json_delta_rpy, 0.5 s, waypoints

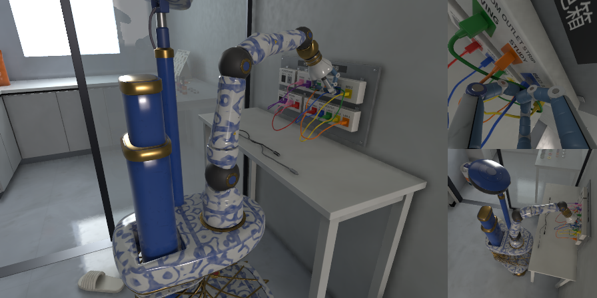R 574 95 229, 64 -6 -77, 28 -91 31, 5, tips 0 -14 133, -2 -1 126, -10 12 132. Base. Camera -255 -726 443, 37 84 -39, 91 -41 -1

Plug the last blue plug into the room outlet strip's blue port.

{"arm": {"position": {"x": 5.6, "y": 0.1, "z": -0.7}, "grip": 0.00, "thumb": {"thumb_x": 0.0, "thumb_y": 17.4, "thumb_z": -12.0}, "index": {"index_x": -9.9, "index_y": -6.1, "index_z": -9.2}, "middle": {"middle_x": 17.7, "middle_y": -16.5, "middle_z": -17.0}}}
